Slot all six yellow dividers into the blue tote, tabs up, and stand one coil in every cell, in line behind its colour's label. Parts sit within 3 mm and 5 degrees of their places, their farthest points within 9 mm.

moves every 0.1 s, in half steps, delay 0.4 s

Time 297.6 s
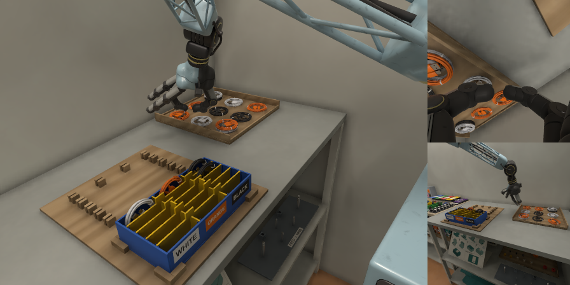C529 R469598480477593528403480485012t500481657i530623658m500517660r470625657e483484359

R486524573513478499500e517538560
R492514543509486501500e510524534
Re505506513
R498500503
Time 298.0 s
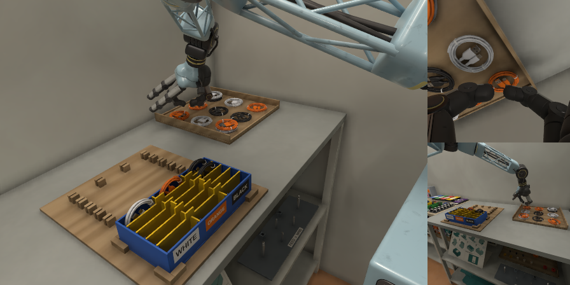C529 R465604503474592531408485465012t500481657i530623658m500517660r470625657e485496377

R500498500502500501500
hold
hold
R499508502500502500500
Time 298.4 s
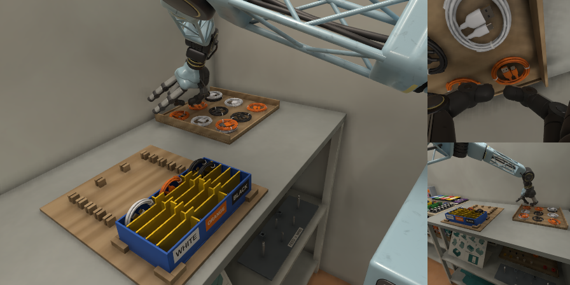C529 R463607511471590532411487456012t500481657i530623658m500517660r470625657e487499381

R499516504
R500530510501506498500
R501536513501506498500
R499538509500506500500
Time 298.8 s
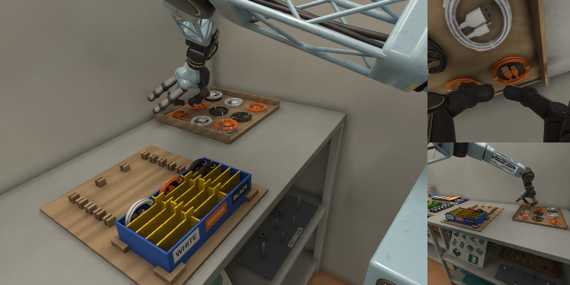C529 R463607511471590533411487456012t500481657i530623658m500517660r470625657e487499382

R499532504e495526504
R499522502502502501500e494518501
R498514499
R500508500
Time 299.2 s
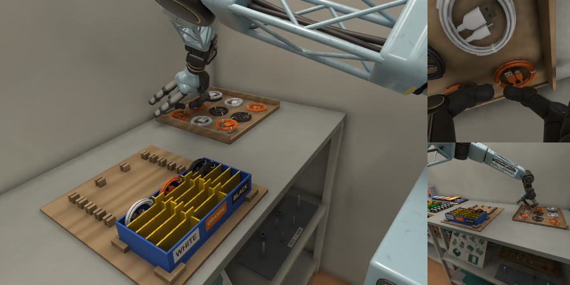C529 R463613513473590534409488460012t500481657i530623658m500517660r470625657e486504384

hold
R500506500
Rm500502502
hold
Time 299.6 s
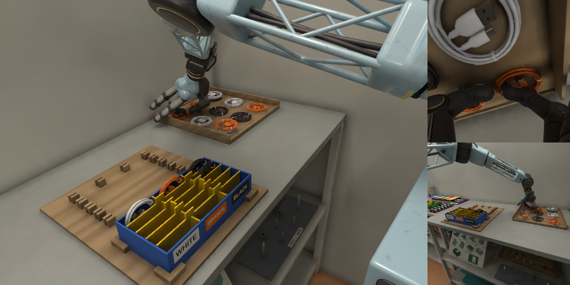C529 R463616513473590535409488461011t500481657i530623658m500516659r470625657e486506384

Rt500503501m500498502
Rt500505501m500497502
Rm500497501
Rt500505500m500496501
Rt500499499m500496501
Rt500501499i500501499m500498500r500499501
Rt500504497i500498501m500494497r500495505
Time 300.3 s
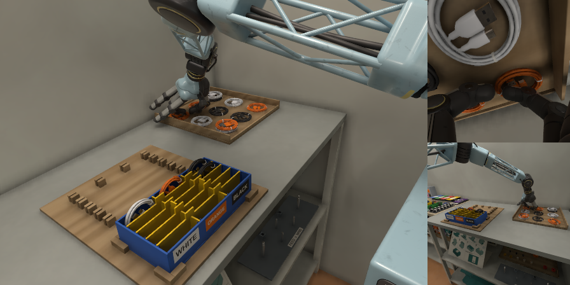C529 R463616513473590535409487461007t500484658i530623658m500514659r470625657e486506384

Rt500507496i500494505m500492495r500493506
R502502501t500508496i500492507m500491495r500493506
R503492499498500499500i500493505m500490495r500492506
R505480493491504499500i500494504r500492506
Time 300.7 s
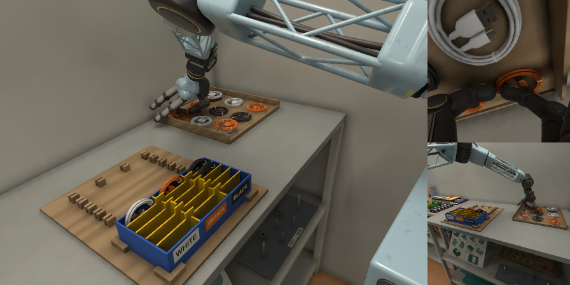C529 R463616513473590535409487461005t500484658i530623659m500512659r470624657e486506384

R510466482483508500500t500506496i500495503m500491495r500492506
R514458469473514503500i500493505m500492496r500492505
R520456458468518504500t500505497i500492505m500493496r500492505e514470505
R526460445463520504500i500494503m500492496r500493504e512472501
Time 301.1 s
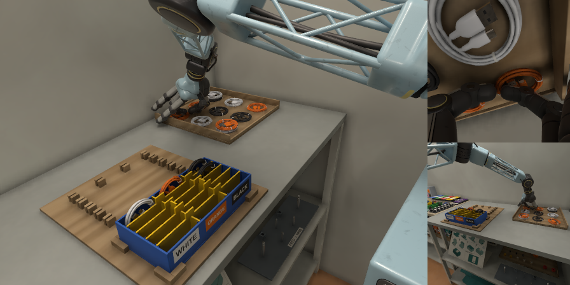C529 R463616513473590534409487461005t500485658i530612667m500513660r470616664e486505384

R532464430463520504500t500506497i500499500m500490495r500493504
R538466414463520504500t500507496i500499500m500489494r500494503
R543468403463520504500i500496502r500495502e513446482
R543474396463520504500r500496502e509452477
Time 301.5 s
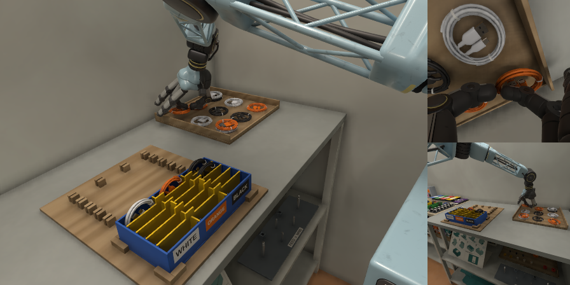C529 R466608506474594520406480474005t500485658i530604672m500513660r470606671e488499384

R544480394464518502500i500495502r500496502e509454477
R545482393466516503500e512452476
R547484391468516504500i500497501m500489493r500497501e512454476
R547488391469516503500i500497501e512458476
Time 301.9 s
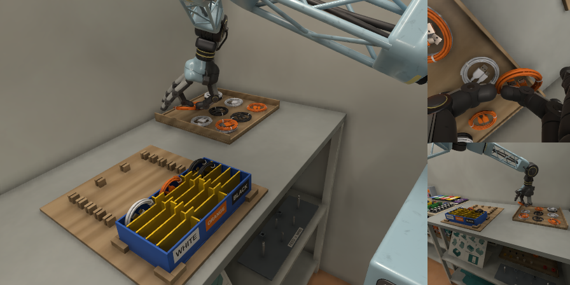C529 R474601488473596501404473493005t500485658i530601674m500513660r470599675e490489380

R547490391469514503500e514460480
R545494390469514503500e514464483
R545496390469516503500e514466483
R543498389469516503500e514470488
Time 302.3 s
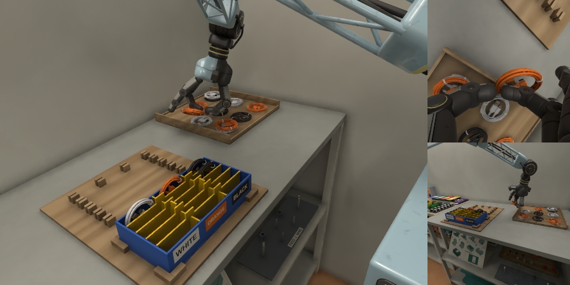C529 R483598466469594485405470511005t500485658i530597675m500513660r470595676e492479374

R543502389466516503500e515474493
R542506390466516503500e514480500
R542510390463518504500e514488507
R539512395463518504500e511496515
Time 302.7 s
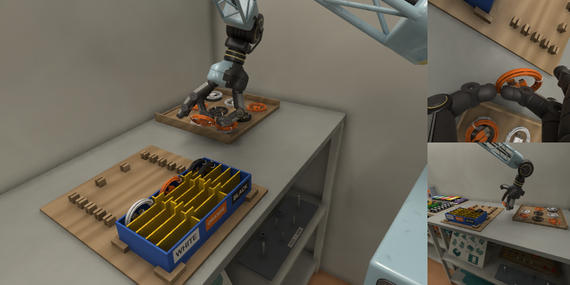C529 R492597444464588470408472527005t500485658i530595676m500513660r470594676e495471370

R534518402462520505500e508508527
R525522415462520505500e505520538
R520528429461520504500e504532547
R514532444466516503500e502540550
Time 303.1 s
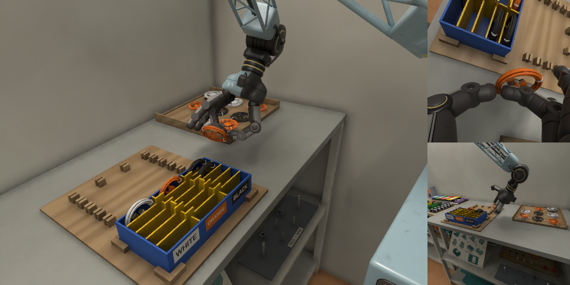C529 R500598422457579456413477544005t500485658i530595676m500513660r470594676e498468370

R511534456471514504500e499544548
R505530472481510504500t500506497m500490494
R504524488t500505497m500491494
R502514497t500503498m500494496
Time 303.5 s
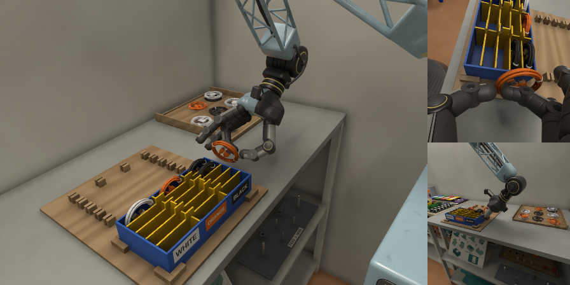C529 R504602405448565445421488560005t500485658i530595676m500513660r470594676e499473378

R501506498i500501500r500501500
Rr500501499
Rt500504498m500493496
Rt500505498i500499500m500492495
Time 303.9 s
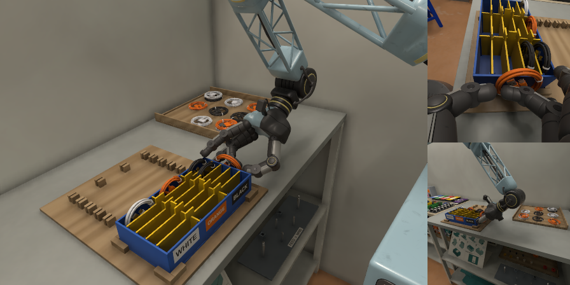C529 R505607400443558441425493566005t500485658i530595676m500513660r470594676e498478383

Rt500506497m500490494
R500502500m500489493r500500501
Rt500507496
R500504500i500499501r500499501
R500508500
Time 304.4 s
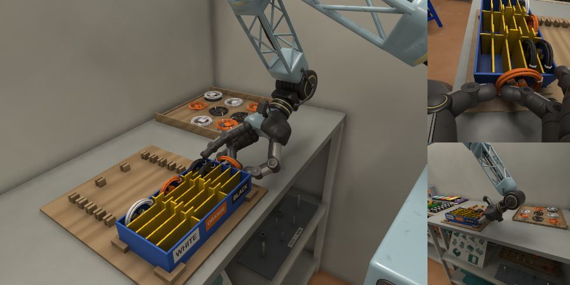C529 R505608400443558442425493566005t500485658i530595676m500513660r470595675e498478383

R500510500
R500512500t500505497m500491494
Rt500502499i500499500m500497498
Rt500499500m500501500
hold
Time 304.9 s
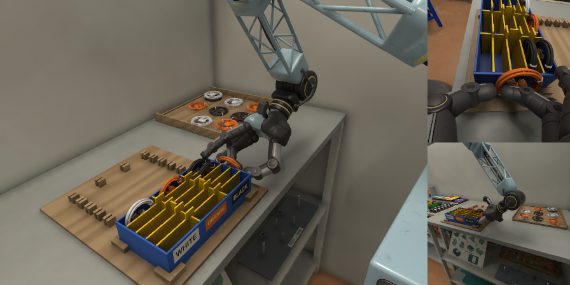C529 R505608400443558442425492566005t500485658i530597675m500513660r470595677e498479384

Rt500498500m500502500
Rt500498500
hold
R500506500t500497500m500503500
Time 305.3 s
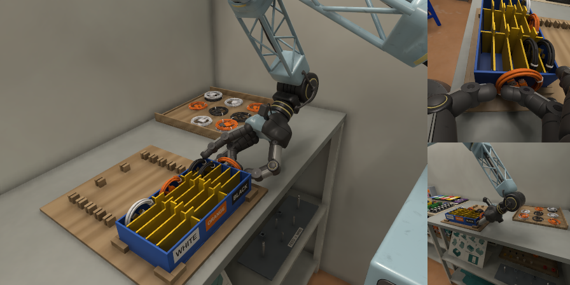C529 R505609400442557442425490565005t500484658i530598674m500513660r470594677e499479385

R504506501i500497502
R508504506497500493500
R512502514497498493500
R513500519503492495500i500495503e496506499
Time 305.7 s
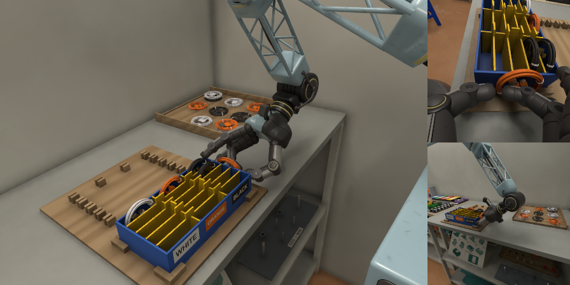C529 R505609400442557442425490565009t500483658i530598674m500515660r470594677e499479385

R510494517508486498500i500495503
R504486512516478501500i500496502
R500480510519472504500i500500499m500499500
R499478509523468506500i500514492r500515492e493474464
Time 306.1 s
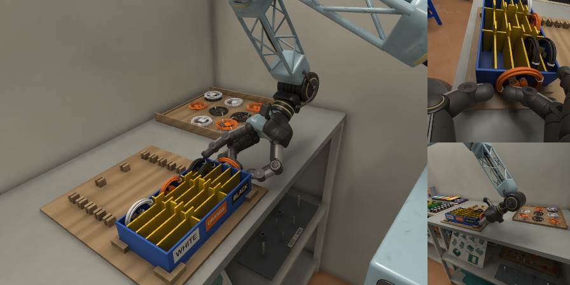C529 R507609402443558441424490564013t500480659i530598675m500517660r470594677e499480386

R495478507523468506500i500523486m500500501r500517491
R493480503525468505500r500517490
R491480503524468507500i500517488r500515489
R489478502524466507500i500511492r500513490e496470453
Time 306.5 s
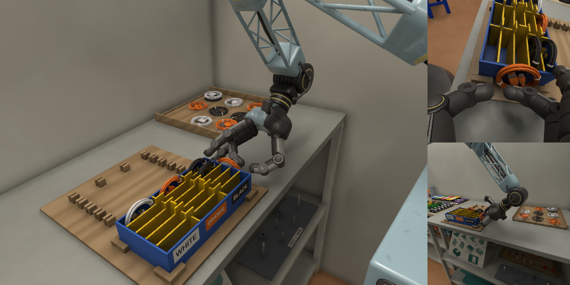C529 R508607404452563440415482549013t500480658i530594676m500517660r470595676e498476381

R489478502523468506500i500507495r500511491e495472451
R487480501524468507500i500504497m500500499e498468450
R488482499524468507500e501468452
R487480501524468507500i500501499e503466451
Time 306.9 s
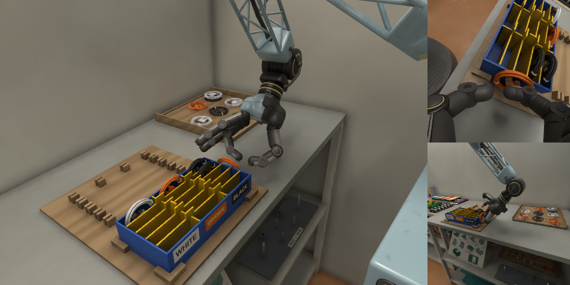C529 R507603405462571441408471525013t500480658i530618662m500517661r470616664e498469372

R485482497523468506500e504468449
R483482496523468506500e505468447
R486486495524468507500e507468449
R486486495524468507500t500500499e509468448
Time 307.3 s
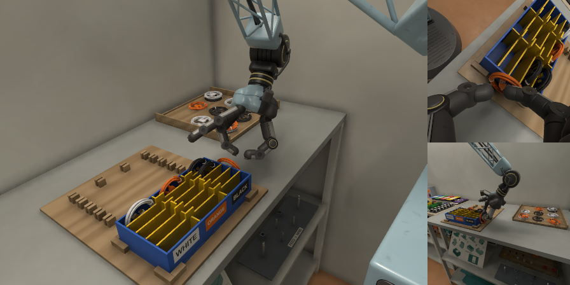C529 R505599405471579446407464498013t500480658i530624657m500517660r470624657e498463362

R486488495524468507500e511470449
R486488495524468507500e513470450
R489490495524468507500
R489490495524468507500
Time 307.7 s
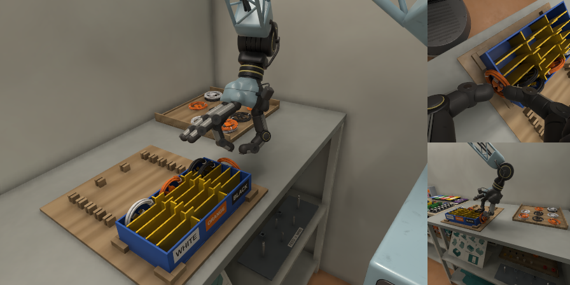C529 R502596405478586454412462471013t500480658i530624657m500517660r470624657e499456352

R490494493524468507500
R490496493523470506500e516474455
R493498493521472505500e513480460
R493498495517478504500e512484469
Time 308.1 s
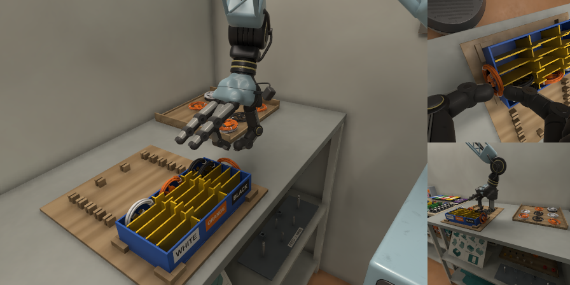C529 R500594404482592465424465446013t500480658i530624657m500517660r470624657e502450343

R497498498512486504500
R500500500506494502500
hold
R500500500
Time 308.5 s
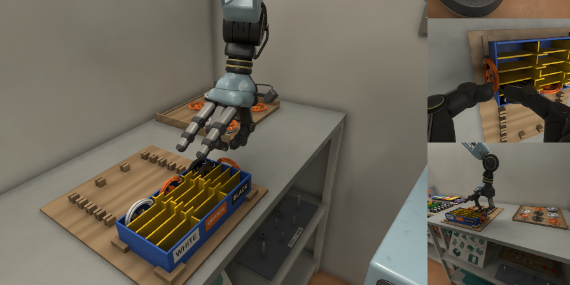C529 R498593403485596476439471426013t500480658i530624657m500517660r470624657e506446336

hold
hold
R500506500
R498514499501500498500
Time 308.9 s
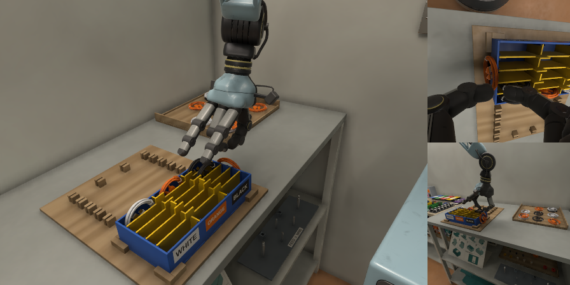C529 R498593403484596479442474423013t500480658i530624657m500517660r470624657e507445335

R498524499504500498500
R499526497
R501524498
R502520501e485514504
R500514500e486512503
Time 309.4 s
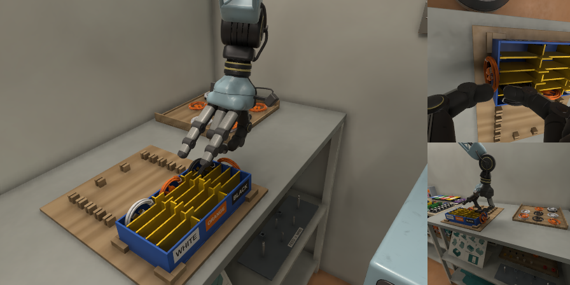C529 R497595403485597480442475423013t500480658i530624657m500517660r470624657e505446335

R498510499e492508502
Re499502502
hold
hold
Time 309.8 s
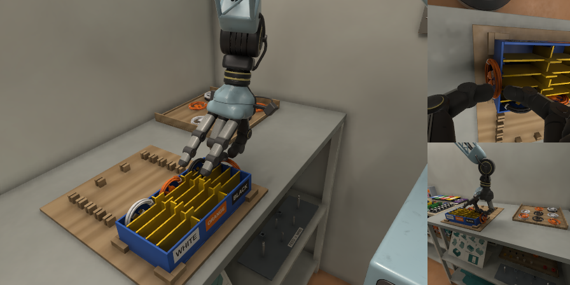C529 R498600403486597480442476422013t500480658i530624657m500517660r470624657e502449336

hold
Rt500503500m500497500
Rt500505500m500496500
Rm500496500
Rt500504500m500495500
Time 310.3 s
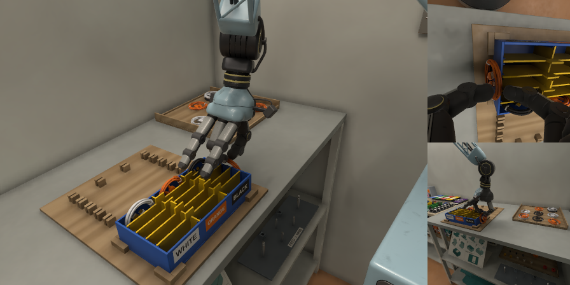C529 R497600403485597481442476422013t500480658i530624657m500517660r470624657e502449336

Rt500504500m500496500
Rt500500499m500498499
Rt500502498i500496504m500494496r500496504
Rt500504496i500493506m500490493r500493506
R502496501t500506496i500493506m500489493r500493506
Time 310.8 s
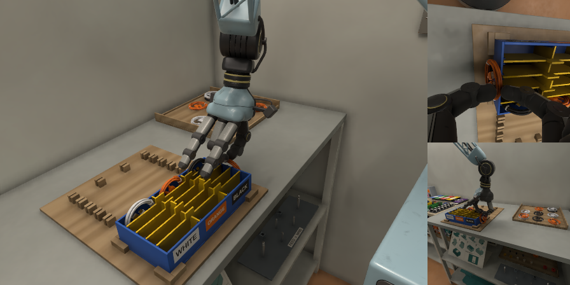C529 R497600403485597481442476422005t500485658i530624657m500513661r470624657e502449336

R504490505t500507497i500492506m500488494r500492506
R507476507i500492506m500489494r500492506
R509456508t500507496i500492506r500492506
R507440507501504498500i500492505r500492505e529468476
R504432505501510498500i500492505r500492505e531466466
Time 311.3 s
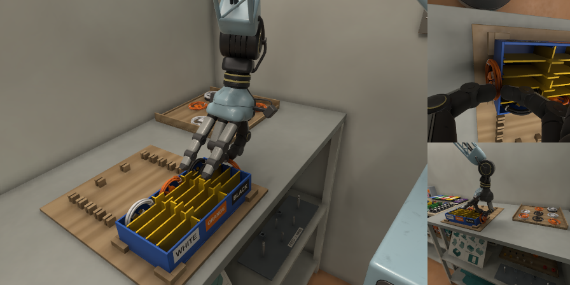C529 R498600403485597481442476422005t500484658i530618663m500512659r470618663e503449336

R497440498500518500500i500493504r500492505e528470463
R493454493500528500500i500492504r500492505e525478464
R491468489498536499500e517484461
R485476483498540499500i500494503r500497501e514488459
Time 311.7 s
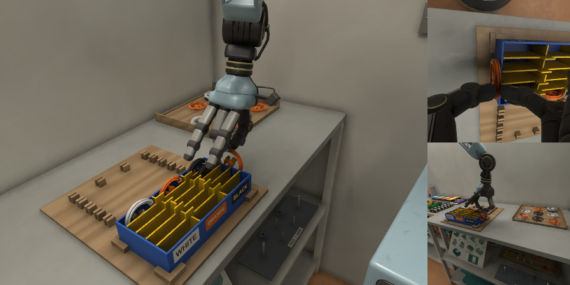C529 R499590404485597481440476423004t500484658i530608669m500512660r470608669e509443332

R482480477500540500500i500494503r500499500e513488453
R478482472500540500500e512490448
R473484469500540500500m500490495r500497501e510494444
R470484467500542500500e509496441
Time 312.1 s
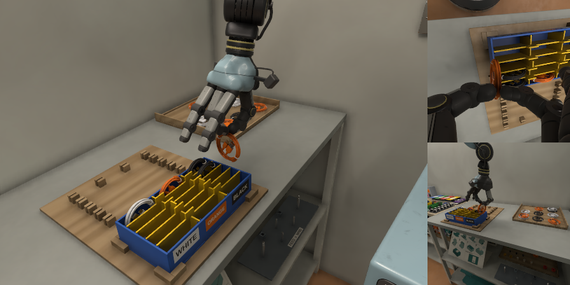C529 R497582403482597484426476437004t500484658i530600674m500512660r470600675e513439324

R469486464500542500500e509498438
R467488463500540500500t500508495m500489494r500497501e508502435
R467492463500540500500e505508433
R466492462500540500500e502512431
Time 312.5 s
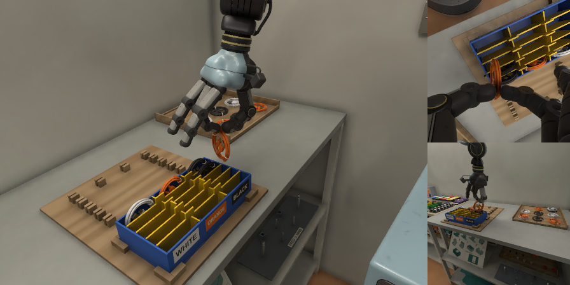C529 R492578397479597490411477461004t500484658i530595676m500512660r470598675e515437313

R467494460500540500500e500516430
R466494462500540500500e499520431
R469498464498540499500e496524432
R470500467500540500500e494528432
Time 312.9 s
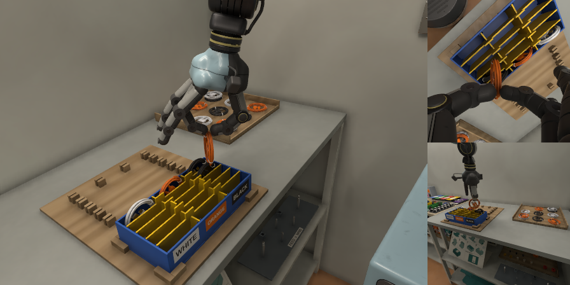C529 R486576390477597497403477489004t500484658i530595676m500512660r470594676e516439299

R473502472500540500500e491532435
R475504473500540500500e490536437
R480506479500540500500e488538443
R484508481500540500500e486540446
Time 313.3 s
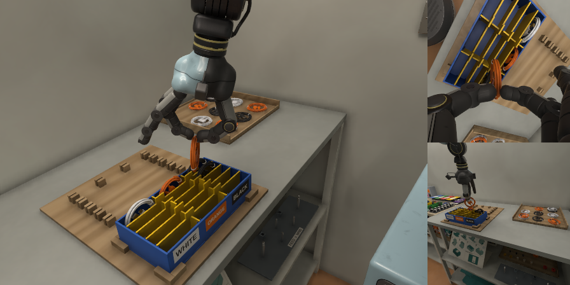C529 R479575383478597503404478517004t500484658i530595676m500512660r470594676e515443285

R488512486499536502500e484538457
R491520492500528500500e482534470
R496526495500518500500e483526486
R499526497
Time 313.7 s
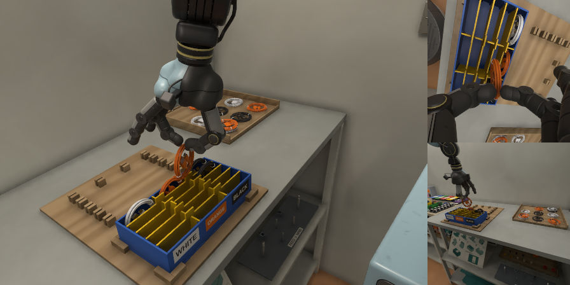C529 R475576378480597510413478543004t500484658i530595676m500512660r470594676e513451273

R501520498
hold
hold
hold
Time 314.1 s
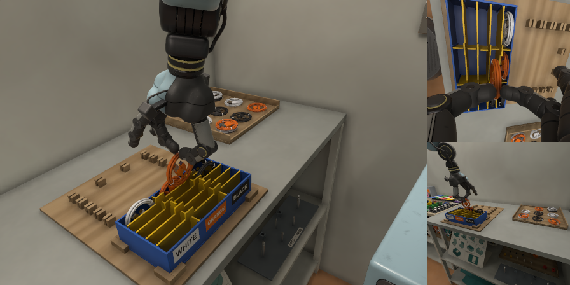C529 R473580376482597513422478558004t500484658i530595676m500512660r470594676e510457269

R495506507
R489512512
R489518512
R495522507
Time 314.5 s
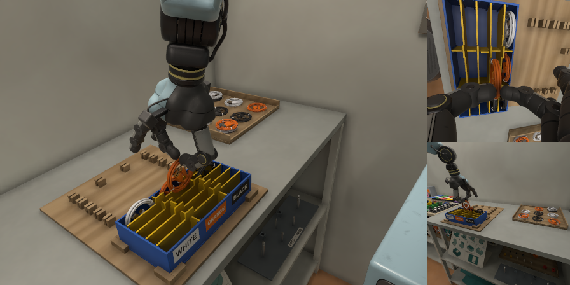C529 R473582376482597513422478558004t500484658i530595676m500512660r470594676e509457269

R501532503e480518508
R500542500e474522509
R500548500e473524511
R501546498e475522512
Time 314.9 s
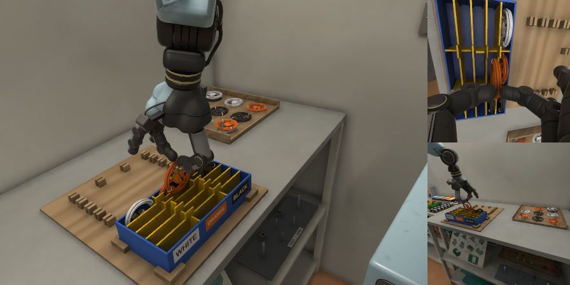C529 R471585378482597513422478558004t500484658i530595676m500512660r470594676e506458272

R502540501
R500530500
R500520500
R502512501
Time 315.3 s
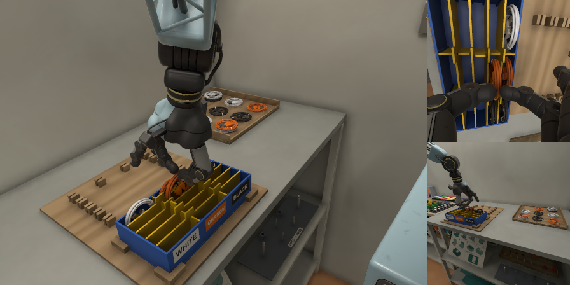C529 R471594378482598513422478558004t500484658i530595676m500512660r470594676e501463274

R500506500
hold
hold
Rt500504498m500494497
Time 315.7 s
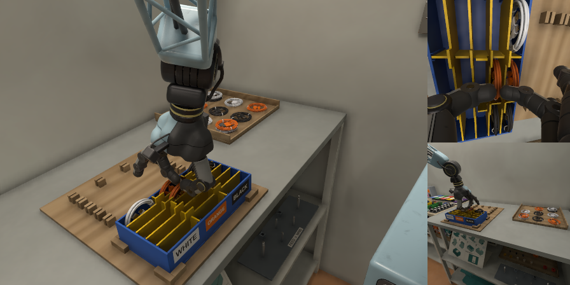C529 R471599378482597513422478558004t500484658i530595676m500512660r470594676e498465275

Rt500500501m500499500
R500500500t500499500m500501500
R500496500
R502482504498502499500t500498500
R503466509499504497500t500499500i500507497m500502500r500507497e512490494
R503460534499510494500t500497500i500517491m500504500r500516491e498500503
R504466568501518491500i500519489r500517491e473520525
R506480599501522488500i500515490r500516490e451534553
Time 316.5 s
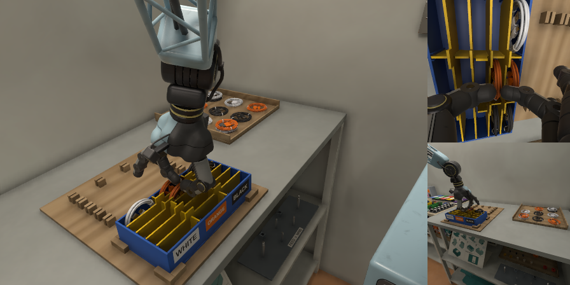C529 R471599378482597513422478558006t500484658i530595676m500513660r470594676e499464275

R510494612500518490500i500511491r500514490e441540571
R511502614501514491500i500511491r500512490
R511506614502514494500r500509493
R509508613502514494500e452540591
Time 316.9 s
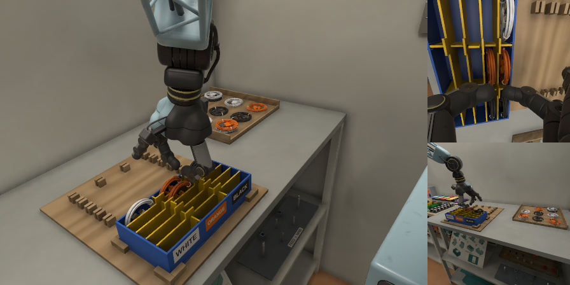C529 R472591387488598515426481565012t500481658i530611668m500516660r470609668e495467280

R510510612502512494500i500502498r500503498e454544590
R509512613502510494500e459546594
R509514613501510496500i500501499e467542596
R512514613501512496500e471546597
